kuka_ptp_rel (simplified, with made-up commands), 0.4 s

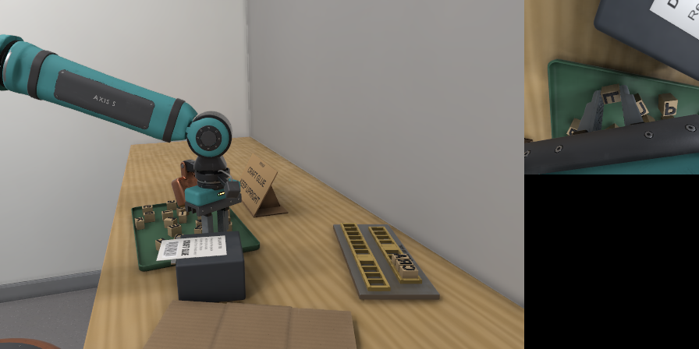R joints 23 2 109 0 68 -132, 609 -236 848, 0 0 -100, -95 -32 0, 25. Base. Camera 376 -931 1191, 43 86 -27, 89 -45 -2

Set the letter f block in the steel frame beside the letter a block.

PTP_REL {A1 0.04, A2 -0.02, A3 -3.89, A4 0.02, A5 4.06, A6 0.93}
GRIP(0.0)
